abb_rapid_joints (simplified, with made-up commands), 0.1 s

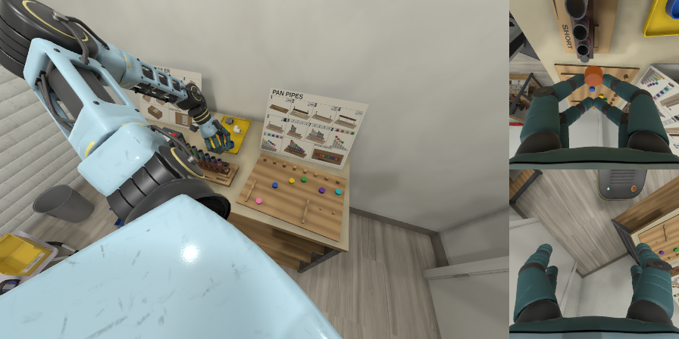R joints -12 123 36 119 128 -90 -47, 365 -262 406, 0 0 -100, 0 100 0, 112, tips 19 -66 131, 19 66 131, -19 66 131, -19 -66 131. L joints 23 120 -68 103 -29 47 -12, 296 514 169, 24 -36 -90, 84 55 0, 19, tips 19 17 131, 19 -19 131, -19 -7 127, -19 6 127. Torso joints 727. Base. Head 52 53. Camera 97 60 659, 37 48 -80, 79 -61 0
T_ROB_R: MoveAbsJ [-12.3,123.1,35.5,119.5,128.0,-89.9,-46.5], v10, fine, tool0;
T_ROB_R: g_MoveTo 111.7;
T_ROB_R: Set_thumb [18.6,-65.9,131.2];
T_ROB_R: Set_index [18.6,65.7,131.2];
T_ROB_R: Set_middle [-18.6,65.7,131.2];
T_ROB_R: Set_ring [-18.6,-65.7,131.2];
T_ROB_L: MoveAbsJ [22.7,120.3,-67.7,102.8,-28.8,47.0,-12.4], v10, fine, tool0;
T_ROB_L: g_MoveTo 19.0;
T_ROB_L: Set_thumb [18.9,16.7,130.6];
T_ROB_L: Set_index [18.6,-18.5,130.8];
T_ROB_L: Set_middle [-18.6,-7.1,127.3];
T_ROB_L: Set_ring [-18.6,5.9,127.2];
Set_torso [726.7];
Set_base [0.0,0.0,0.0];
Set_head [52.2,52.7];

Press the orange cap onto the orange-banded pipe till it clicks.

T_ROB_R: MoveAbsJ [-12.3,123.2,35.5,119.5,128.0,-89.9,-46.5], v10, fine, tool0;
T_ROB_L: MoveAbsJ [27.6,123.1,-75.4,92.8,-24.3,57.7,-23.3], v400, fine, tool0;
T_ROB_L: g_MoveTo 4.2;
T_ROB_L: Set_thumb [18.9,7.1,127.4];
T_ROB_L: Set_index [18.6,-3.2,125.3];
T_ROB_L: Set_middle [-18.6,-3.5,125.8];
T_ROB_L: Set_ring [-18.6,2.6,125.8];
Set_head [52.1,52.7];
